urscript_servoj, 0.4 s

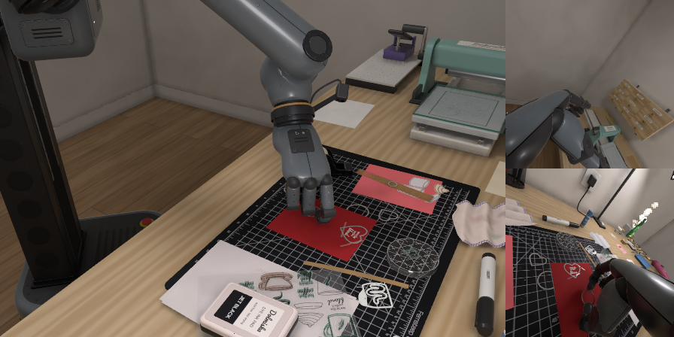R joints -61 140 13 76 -81 50 -75, 464 -610 18, 0 -2 -100, -6 -100 2, 13, tips 18 26 108, 26 65 109, 6 45 65, -13 42 58. L joints 80 63 -40 119 -129 74 -41, 556 -14 399, 51 -79 -34, -81 -57 9, 96, tips 17 13 122, 29 -106 124, 6 -107 125, -18 -107 121. Torso joints 524. Camera 276 -1144 445, 16 84 -52, 98 -20 -2
servoj([-1.0688, 2.4421, 0.2295, 1.3279, -1.4196, 0.8811, -1.3104]) # right
rq_move(222) # right
set_thumb([0.018, 0.026, 0.108]) # right
set_index([0.026, 0.065, 0.109]) # right
set_middle([0.006, 0.045, 0.065]) # right
set_ring([-0.013, 0.042, 0.058]) # right
servoj([1.3911, 1.0924, -0.7031, 2.0846, -2.2531, 1.2855, -0.7099]) # left
rq_move(0) # left
set_thumb([0.017, 0.013, 0.122]) # left
set_index([0.029, -0.106, 0.124]) # left
set_middle([0.006, -0.107, 0.125]) # left
set_ring([-0.018, -0.107, 0.121]) # left
set_torso([0.524])

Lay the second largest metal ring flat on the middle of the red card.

servoj([-1.0499, 2.3677, 0.2195, 1.3475, -1.5144, 0.6965, -1.5160]) # right
rq_move(233) # right
set_thumb([0.018, 0.027, 0.106]) # right
set_index([0.026, 0.062, 0.107]) # right
set_ring([-0.013, 0.041, 0.059]) # right
